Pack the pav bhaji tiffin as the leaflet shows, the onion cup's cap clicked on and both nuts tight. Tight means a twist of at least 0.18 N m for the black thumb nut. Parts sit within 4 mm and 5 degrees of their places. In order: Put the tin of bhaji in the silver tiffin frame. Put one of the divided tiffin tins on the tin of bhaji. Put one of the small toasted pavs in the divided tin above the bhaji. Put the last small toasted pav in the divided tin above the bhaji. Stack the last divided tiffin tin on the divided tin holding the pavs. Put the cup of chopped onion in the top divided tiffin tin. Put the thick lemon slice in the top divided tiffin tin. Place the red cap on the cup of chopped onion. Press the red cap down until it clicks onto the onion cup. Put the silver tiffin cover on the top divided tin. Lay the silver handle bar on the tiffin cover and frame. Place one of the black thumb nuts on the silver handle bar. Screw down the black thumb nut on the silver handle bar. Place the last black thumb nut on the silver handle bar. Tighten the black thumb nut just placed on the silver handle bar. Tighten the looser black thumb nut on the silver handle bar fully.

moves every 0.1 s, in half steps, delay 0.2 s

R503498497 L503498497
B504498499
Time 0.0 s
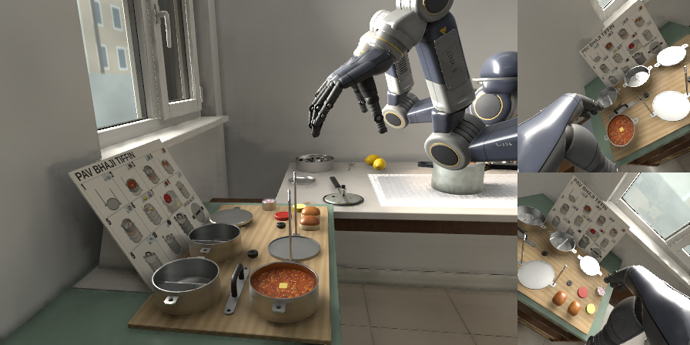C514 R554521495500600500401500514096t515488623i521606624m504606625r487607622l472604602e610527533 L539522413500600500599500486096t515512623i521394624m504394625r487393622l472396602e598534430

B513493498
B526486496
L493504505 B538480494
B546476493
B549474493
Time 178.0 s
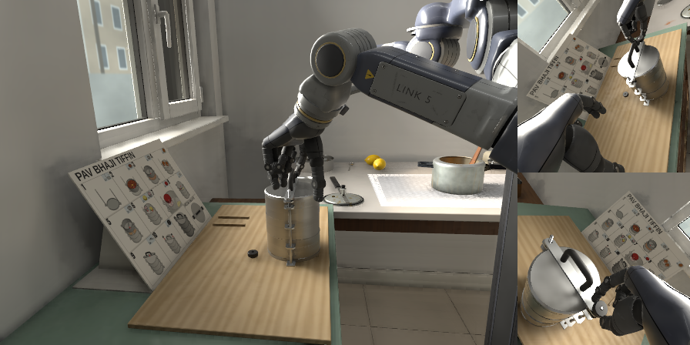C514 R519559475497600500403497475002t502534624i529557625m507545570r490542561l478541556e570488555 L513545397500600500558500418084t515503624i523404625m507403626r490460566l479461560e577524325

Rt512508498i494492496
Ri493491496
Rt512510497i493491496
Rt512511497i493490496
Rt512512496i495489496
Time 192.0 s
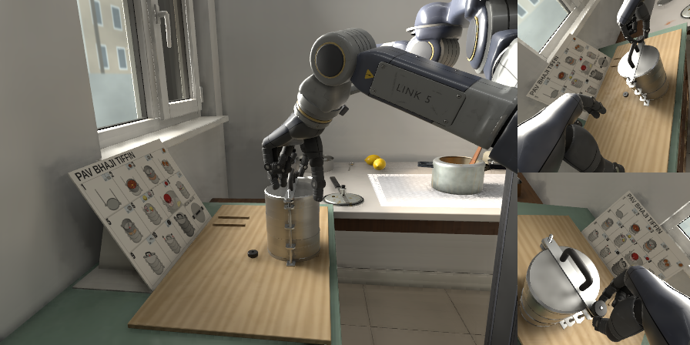C514 R518559476497600500403497475010t514528625i516562625m507544573r490541565l478540558e570487555 L513545397500600500558500418084t515503624i523404625m507403626r490460566l479461560e577524325

Rt501495500
Rt495498500i505503500
Rt488502500i512498500
Rt484507500i515494500
Rt488509500i512492500
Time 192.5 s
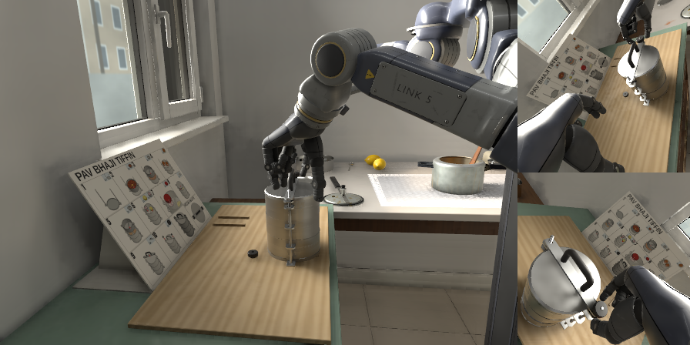C514 R519559475497600500403497475017t510523625i521568625m507544573r490541565l478540558e570487555 L513545397500600500558500418084t515503624i523404625m507403626r490460566l479461560e577524325

Rt496510499i504491499
Rt505511499i496489498
Rt510512499i493488497
Rt511507500
Ri494492497
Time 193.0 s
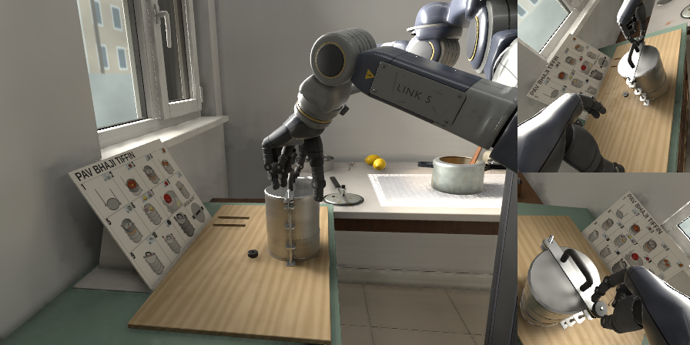C514 R519559475497600500403497475001t501535624i529557625m507544573r490541565l478540558e570487555 L513545397500600500558500418084t515503624i523404625m507403626r490460566l479461560e577524325

Rt511506499i494493497
Rt511507498i493493496
Rt512508498i493492496
Rt512509497i493492496
Rt512510497i494491496
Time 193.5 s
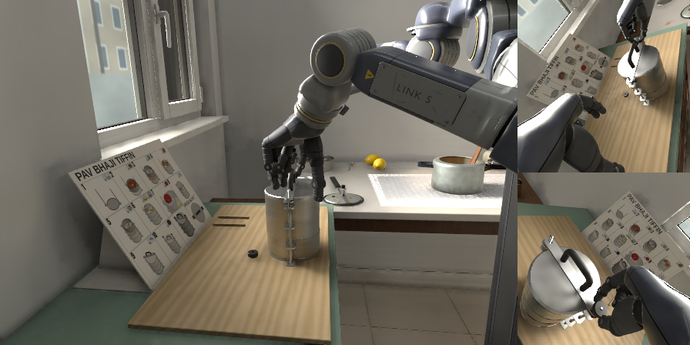C514 R519559475497600500403497475006t505531625i524560625m507544573r490541565l478540558e570487555 L513545397500600500558500418084t515503624i523404625m507403626r490460566l479461560e577524325

Rt512512496i496490496
hold
Rt504499500i498502500
Rt502496500i498505500
Rt502495500i499505500
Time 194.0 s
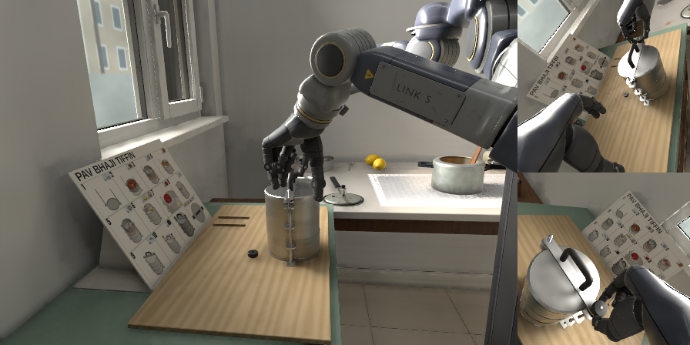C514 R519559476497600500403497475011t514528625i516563625m507544573r490541565l478540558e570487555 L513545397500600500558500418084t515503624i523404625m507403626r490460566l479461560e577524325

Rt498497500i503504500
Rt490500500i509500500
Rt484505500i514495500
Rt485508500i514492500
Rt492509500i507492500
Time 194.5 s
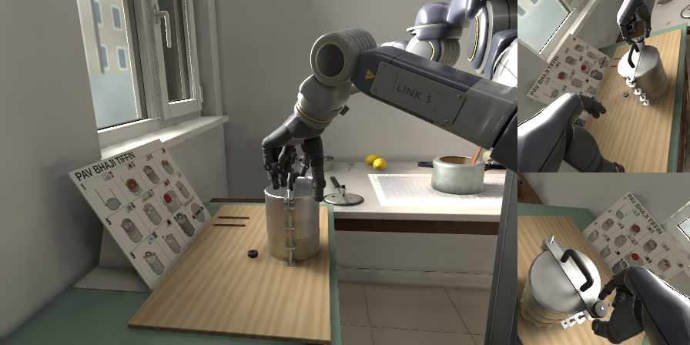C514 R519559475497600500403497475016t506524625i524567625m507544573r490541565l478540558e570487555 L513545397500600500558500418084t515503624i523404625m507403626r490460566l479461560e577524325

Rt503511499i499490498
Rt509513499i493488497
Rt510512499i493488497
Rt511506500i495492498
Rt511506499i495492497
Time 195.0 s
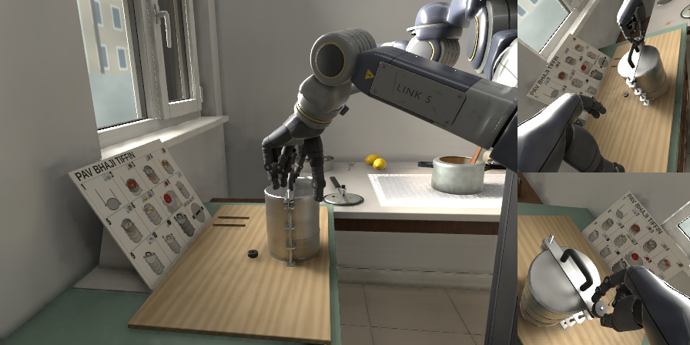C514 R519559475497600500403497475001t501535625i529557625m507544573r490541565l478540558e570487555 L513545397500600500558500418084t515503624i523404625m507403626r490460566l479461560e577524325

Rt512506498i494493496
Rt512507498i493493496
Rt512509497i493492496
Rt512510497i493491496
Rt512512496
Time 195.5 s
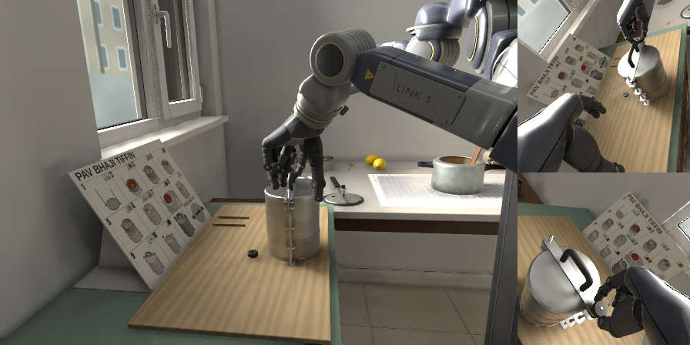C514 R519559475497600500403497475008t506530625i523561625m507544573r490541565l478540558e570487555 L513545397500600500558500418084t515503624i523404625m507403626r490460566l479461560e577524325

Rt511513496i497489496
Ri499489497
Rt503498500i498504500
Rt502495500i499506500
Rt500495500i501505500
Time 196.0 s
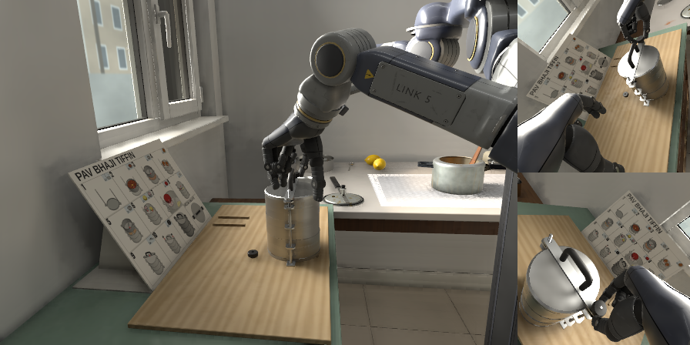C514 R519559476497600500403497475011t515528625i515563625m507544573r490541565l478540558e570487555 L513545397500600500558500418084t515503624i523404625m507403626r490460566l479461560e577524325

Rt493498500i506502500
R502500501t486503500i512497500
Rt484508500i515493500
Rt489509500i510492500
Rt498510500i502491499
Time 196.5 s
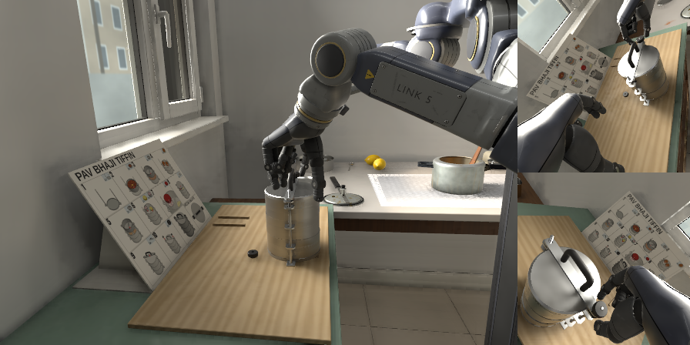C514 R519559475497600500403497475015t505525625i525566625m507544573r490541565l478540558e570487555 L513545397500600500558500418084t515503624i523404625m507403626r490460566l479461560e577524325

Rt507512499i495489497
Rt511512498i493488496
Rt511506499i494492497
hold
Rt511506499i494492497
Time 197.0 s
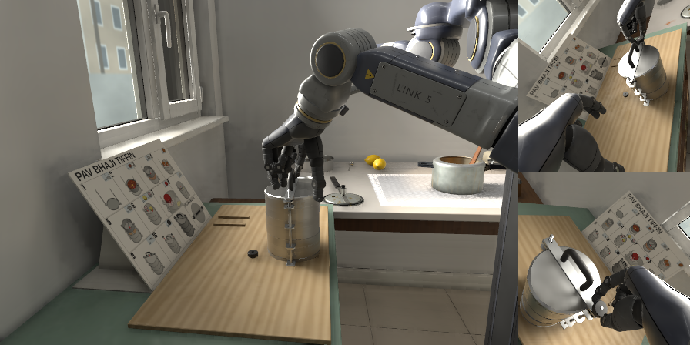C514 R519559475497600500403497475000t501535624i529557625m507544573r490541565l478540558e570487555 L513545397500600500558500418084t515503624i523404625m507403626r490460566l479461560e577524325

Rt511507499i494492497
Rt512508498i493492497
Rt513509497i494492496
Rt513511497i495491496
Rt511512496i496490496
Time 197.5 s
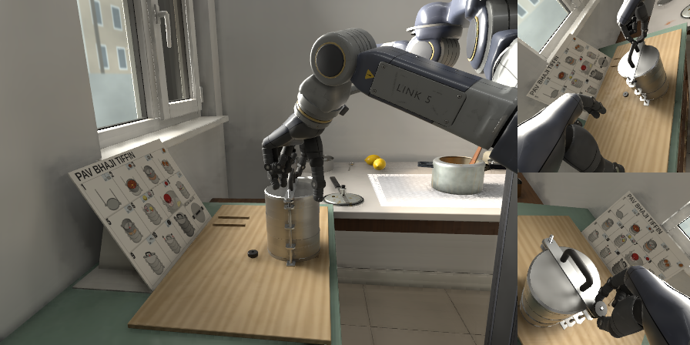C514 R518559475497600500403497475008t507529625i521561626m507544573r490541565l478540558e570487555 L513545397500600500558500418084t515503624i523404625m507403626r490460566l479461560e577524325

Rt510513496
Rt504498500i498502500
Rt503496500i499505500
Rt501495500i499506500
Rt496497500i504503500
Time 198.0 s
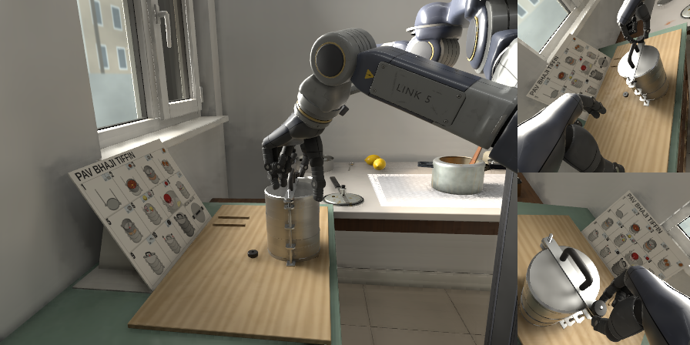C514 R519559475497600500403497475014t515526625i515565625m507544574r490541565l478540558e570487555 L513545397500600500558500418084t515503624i523404625m507403626r490460566l479461560e577524325

Rt488501500i510499500
Rt484506500i515494500
Rt486508500i513492500
Rt495509500i506492500
Rt504511499i497490498
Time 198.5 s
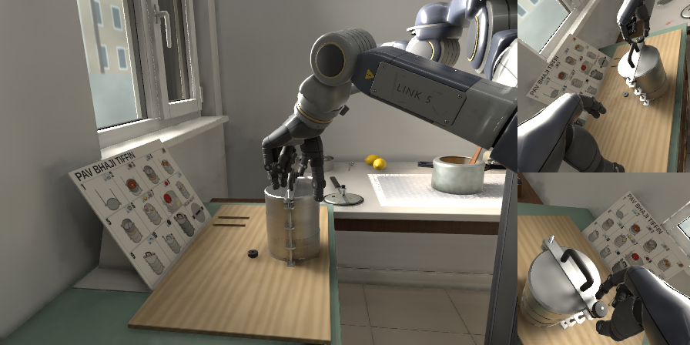C514 R519559475497600500403497475011t500527625i530563625m507544573r490541565l478540558e570487555 L513545397500600500558500418084t515503624i523404625m507403626r490460566l479461560e577524325

Rt510513499i493488497
Rt511508499i494491497
hold
Rt510506499i494492497
Rt511507498i494492496
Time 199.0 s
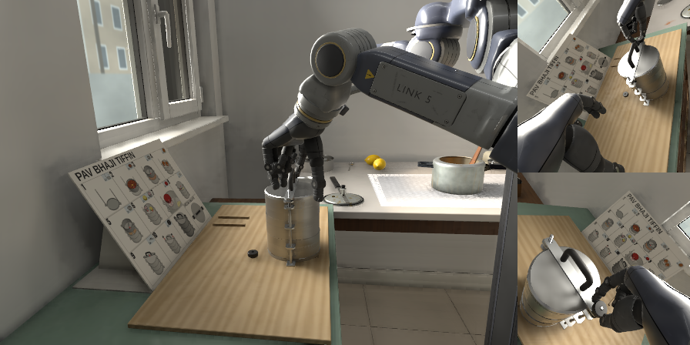C514 R519559475497600500403497475002t502534625i529557625m507544573r490541565l478540558e570487555 L513545397500600500558500418084t515503624i523404625m507403626r490460566l479461560e577524325

Rt512507498i493492496
Rt512509497i493492496
Rt512510497i493491496
Rt512512496i495490496
hold
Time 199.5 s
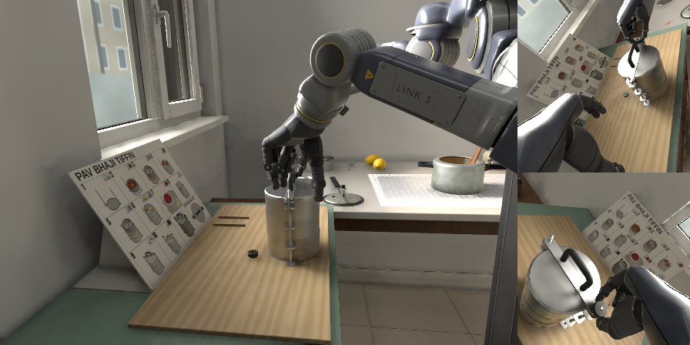C514 R519559475497600500403497475009t507529625i521561625m507544573r490541565l478540558e570487555 L513545397500600500558500418084t515503624i523404625m507403626r490460566l479461560e577524325

Rt505499500i498502500
Rt503497500i498504500
Rt502495500i498506500
Rt499497500i501504500
Rt492499500i508501500
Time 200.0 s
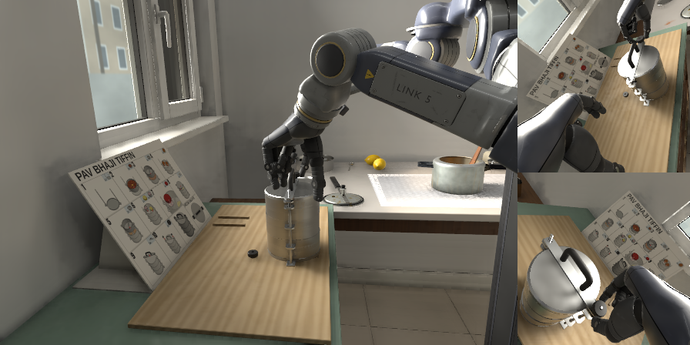C514 R519559475497600500403497475014t515525625i515565625m507544574r490541565l478540558e570487555 L513545397500600500558500418084t515503624i523404625m507403626r490460566l479461560e577524325

Rt485504500i514496500
Rt485508500i515492500
Rt491509500i509492500
Rt500510500i500491499
Rt508512499i494488497
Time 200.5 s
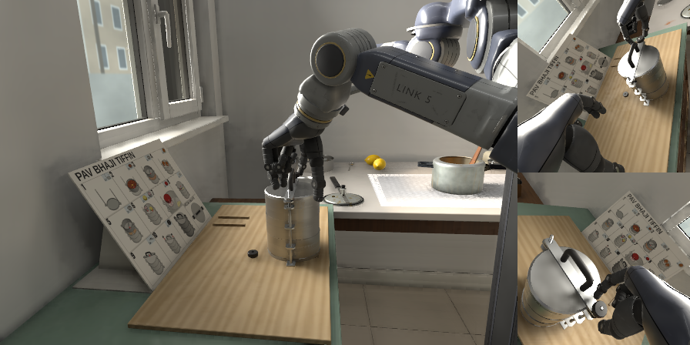C514 R519559475497600500403497475010t500528625i531563626m507544573r490541565l478540558e570487555 L513545397500600500558500418084t515503624i523404625m507403626r490460566l479461560e577524325

Rt510512498i492488496
Rt510507499i494492497
Rt510506499
Rt511506499i495492497
Rt512507498i494492496
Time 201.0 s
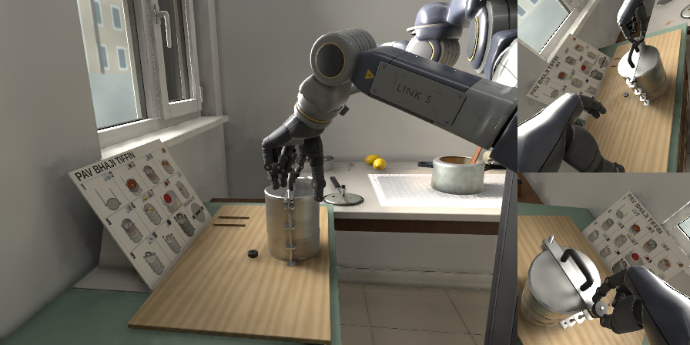C514 R519559475497600500403497475002t502534624i528557625m507544573r490541565l478540558e570487555 L513545397500600500558500418084t515503624i523404625m507403626r490460566l479461560e577524325

Rt512508498i493492496
Rt512510497i493492496
Rt512511497i494490496
Rt511512496
Rt509513496
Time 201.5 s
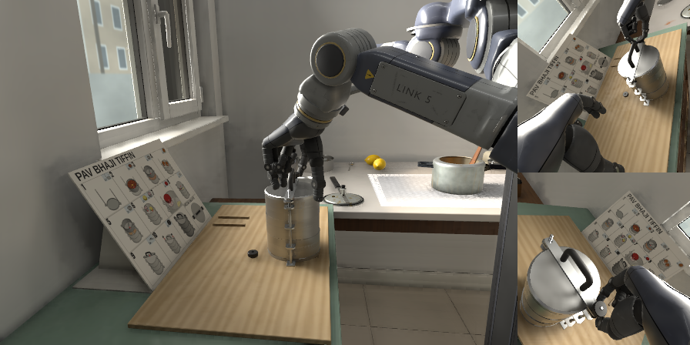C514 R519559475497600500403497475010t510528625i518562625m507544573r490541565l478540558e570487555 L513545397500600500558500418084t515503624i523404625m507403626r490460566l479461560e577524325

Rt504498499i499503500
Rt502496500i499506500
Rt500496500
Rt495498500i505503500
Rt488502500i512499500
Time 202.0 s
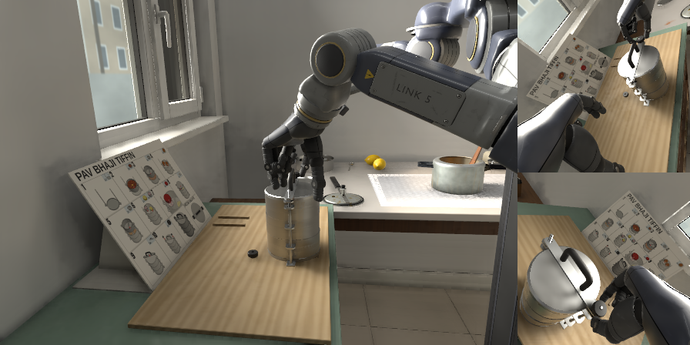C514 R519559475497600500403497475016t516524624i515567625m507544574r490541565l478540558e570487555 L513545397500600500558500418084t515503624i523404625m507403626r490460566l479461560e577524325

Rt484506500i515494500
Rt487509500i511492500
Rt496509500i504491499
Rt505511500i496489498
Rt510512499i493488497
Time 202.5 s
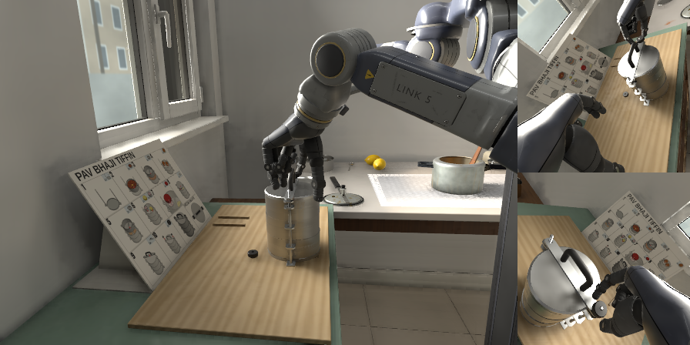C514 R519559475497600500403497475006t498531625i531560625m507544573r490541565l478540558e570487555 L513545397500600500558500418084t515503624i523404625m507403626r490460566l479461560e577524325

Rt511507500i494491498
Ri495492497
Rt511506499i495492497
Rt512507498i494492496
Rt512508497i493492496
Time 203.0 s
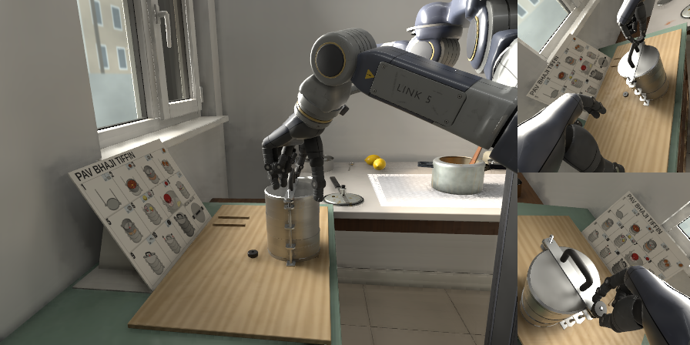C514 R519559475497600500403497475003t503533625i528558625m507544573r490541565l478540558e570487555 L513545397500600500558500418084t515503624i523404625m507403626r490460566l479461560e577524325

Rt513509497i493492496
Rt512510497i493491496
Rt512512496i495490496
hold
Rt504499500i498502500
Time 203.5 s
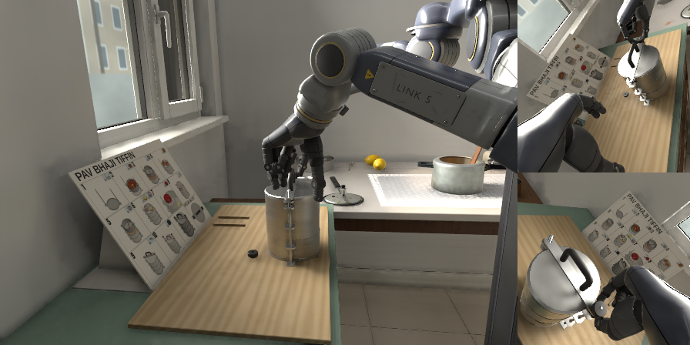C514 R519559475497600500403497475010t512528625i517562625m507544573r490541565l478540558e570487555 L513545397500600500558500418084t515503624i523404625m507403626r490460566l479461560e577524325

Rt502496500i499505500
Rt501495500i499506500
Rt498497500i503504500
Rt490500500i509500500
R502500501t484505500i514495500
